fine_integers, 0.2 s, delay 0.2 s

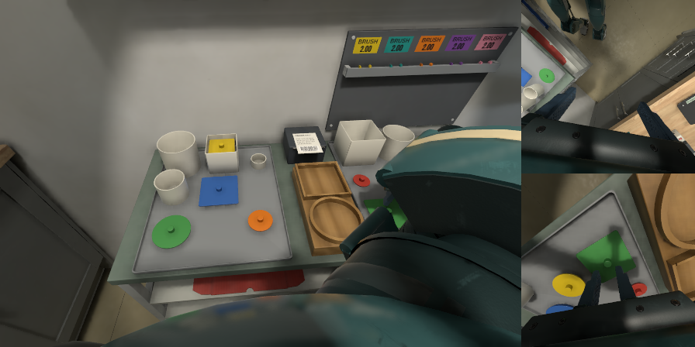R 149 -546 912, 11 -14 -98, 80 60 0, 27. L 331 279 1273, 0 0 -100, 0 100 0, 110. Base. Head -40 45. Camera 91 -52 1377, 54 -46 -71, -65 -76 0
14942,-54609,91241,13398,26615,-1184,2716,33120,27863,127261,-8,31402,-7,11000,0,0,0,-7023,7869

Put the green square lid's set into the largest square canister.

14924,-54463,88711,13406,26617,-1178,2716,33128,27857,127261,-8,31405,-10,11000,-9,-11,0,-7019,7866
